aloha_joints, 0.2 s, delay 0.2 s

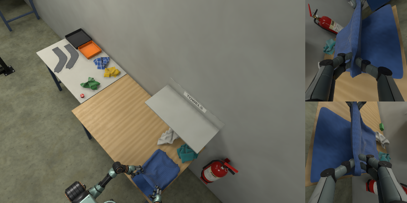R joints -4 -6 117 29 -75 -14, 512 -87 135, 56 54 -62, 74 0 67, 4, tips 0 -8 143, 12 13 146, -12 13 146. L joints -4 -4 117 31 -74 -13, 512 96 134, 56 -54 -62, -74 0 -67, 3, tips 0 6 140, 12 -14 146, -12 -13 146. Torso joints 761. Base. Camera 195 -113 1944, 41 30 -86, 72 -69 10
[-0.078, -0.074, 2.038, 0.542, -1.297, -0.224, 0.02, 0.000, 0.006, 0.140, 0.012, -0.014, 0.146, -0.012, -0.013, 0.146, -0.077, -0.113, 2.038, 0.514, -1.310, -0.239, 0.03, 0.000, -0.008, 0.143, 0.012, 0.013, 0.146, -0.012, 0.013, 0.146, 0.761, 0.000, 0.000, 0.000]

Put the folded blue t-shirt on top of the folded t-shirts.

[-0.143, -0.063, 2.021, 0.570, -1.244, -0.258, 0.00, 0.000, -0.014, 0.128, 0.012, 0.009, 0.134, -0.012, 0.010, 0.134, -0.144, -0.108, 2.024, 0.535, -1.257, -0.273, 0.00, 0.000, 0.001, 0.139, 0.012, 0.001, 0.141, -0.012, 0.001, 0.141, 0.761, 0.000, 0.000, 0.000]
